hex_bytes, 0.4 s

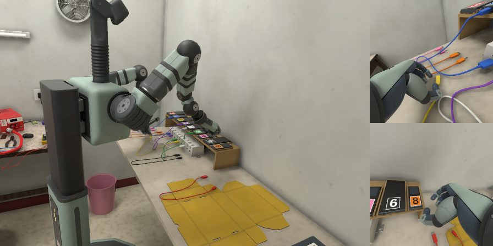R 165 445 1121, 11 87 48, 97 1 -23, 14, tips 14 21 91, 14 59 92, 6 36 62, -8 33 55. L -182 620 1464, 41 87 28, 55 0 -83, 11, tips 15 -23 90, 15 -56 92, 5 -37 62, -8 -34 55. Base. Camera 647, 3 33 94, 100 -8 0

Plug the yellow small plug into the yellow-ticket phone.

800800800800800800D388008008008008008008008008008008008008107D28269B97E44F9DAD800800800800800800800800800800800800800800800
